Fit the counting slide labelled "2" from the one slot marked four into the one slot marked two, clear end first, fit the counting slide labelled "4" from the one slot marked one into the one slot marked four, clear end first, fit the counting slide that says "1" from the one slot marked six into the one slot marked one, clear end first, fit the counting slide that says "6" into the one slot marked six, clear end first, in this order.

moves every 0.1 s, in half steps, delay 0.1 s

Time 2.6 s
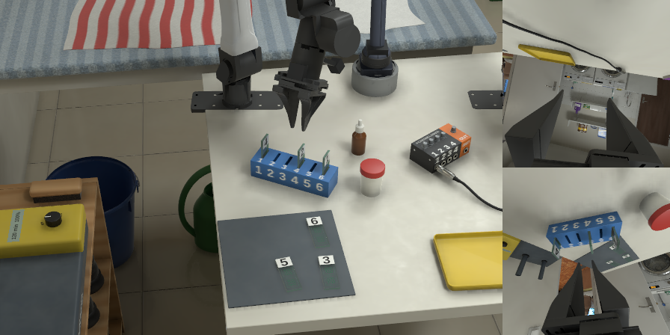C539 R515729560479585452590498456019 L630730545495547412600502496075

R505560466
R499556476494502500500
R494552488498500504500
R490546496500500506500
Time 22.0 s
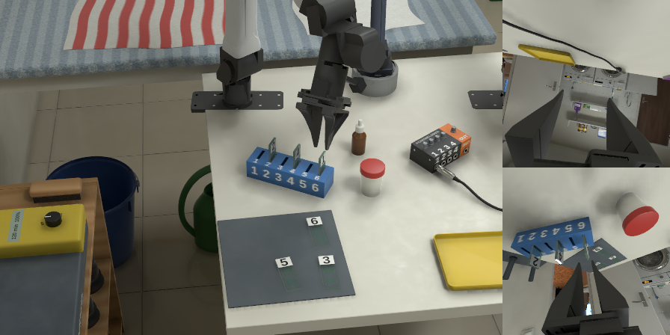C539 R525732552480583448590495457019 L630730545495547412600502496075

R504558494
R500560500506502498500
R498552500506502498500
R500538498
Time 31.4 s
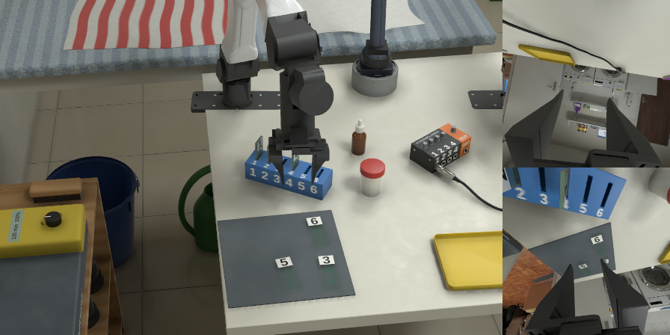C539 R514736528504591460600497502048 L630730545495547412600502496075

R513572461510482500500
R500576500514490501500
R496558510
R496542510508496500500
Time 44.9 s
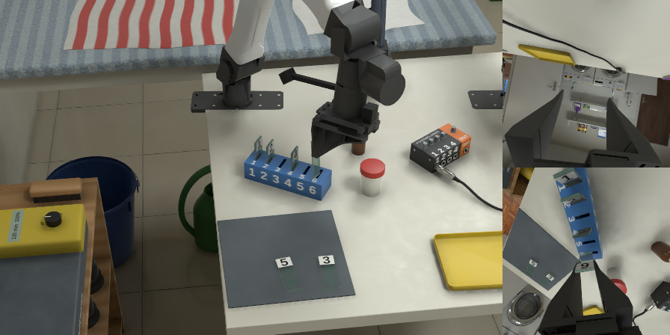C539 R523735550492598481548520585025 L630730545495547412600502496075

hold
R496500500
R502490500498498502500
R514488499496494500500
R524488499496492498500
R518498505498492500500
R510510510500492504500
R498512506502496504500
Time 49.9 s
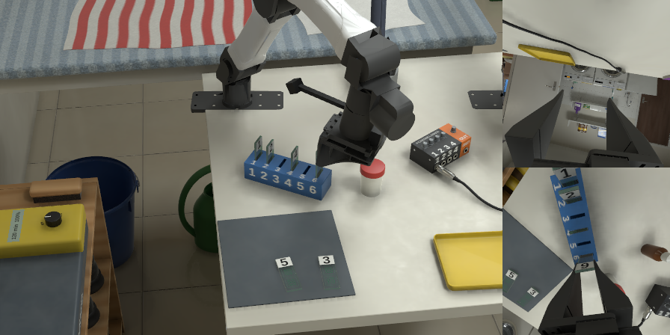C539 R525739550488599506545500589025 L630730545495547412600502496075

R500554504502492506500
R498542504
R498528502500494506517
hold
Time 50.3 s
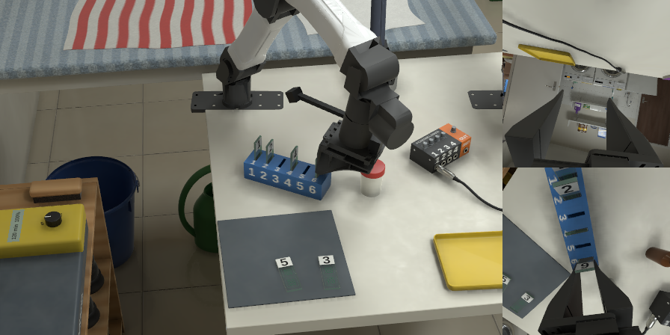C539 R525744551487599506543500590025 L630730545495547412600502496075

hold
hold
hold
R500514500
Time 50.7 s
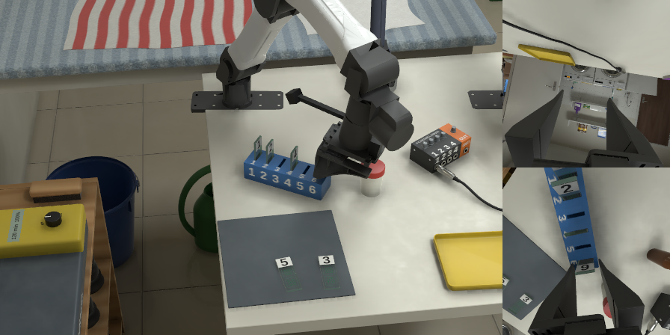C539 R525745551487599506543501590042 L630730545495547412600502496075

hold
hold
hold
R500490498492500498500
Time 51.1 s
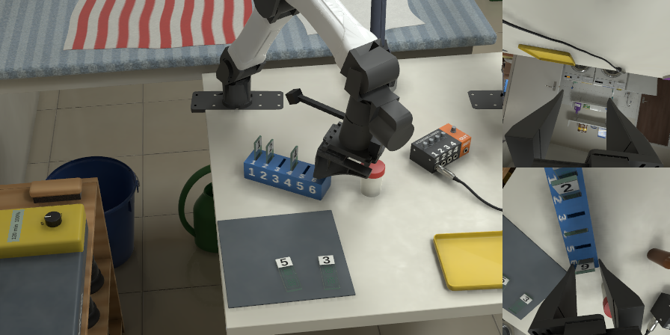C539 R525745551487599505543501590042 L630730545495547412600502496075

R502466494482502495500
R502440492472502489500
R504412492459502482533
R498396504451502476500
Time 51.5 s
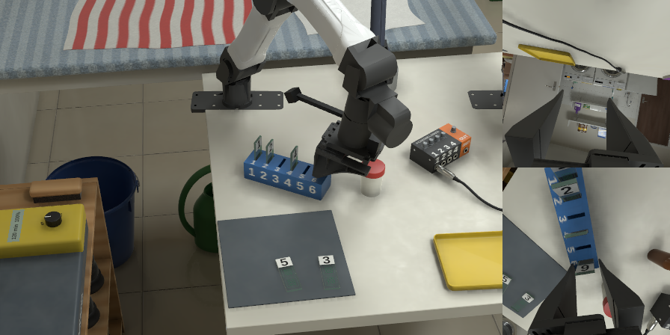C539 R525743551488599502544504590042 L630730545495547412600502496075

R491398522449502474500
R476414545453502476500
R468432557461502479500
R470450553469502483500
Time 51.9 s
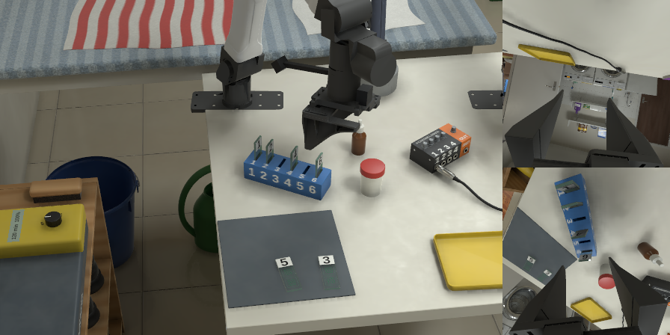C539 R523729554499598482545517588075 L630730545495547412600502496075

R477464539478502489500
R489480520484502493500
hold
hold
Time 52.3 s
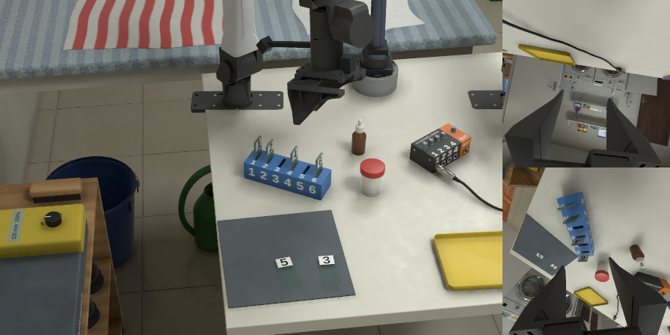C539 R518722563506595470546524585075 L630730545495547412600502496075

hold
hold
hold
hold
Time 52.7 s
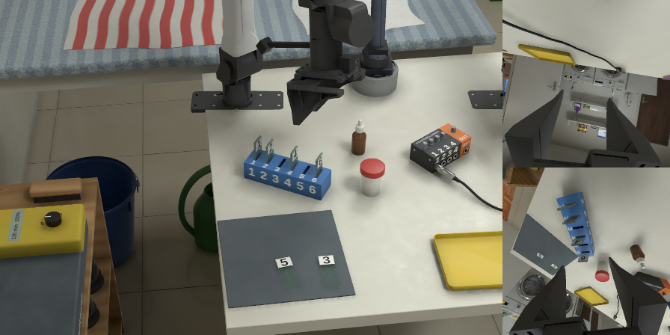C539 R518723562507595469546524585075 L630730545495547412600502496075

hold
hold
hold
hold
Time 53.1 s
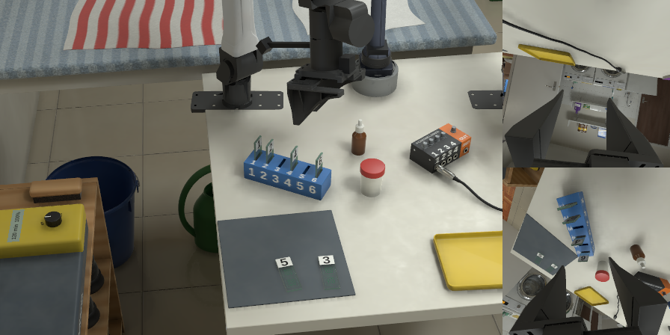C539 R518723562507595469546524585075 L630730545495547412600502496075

done
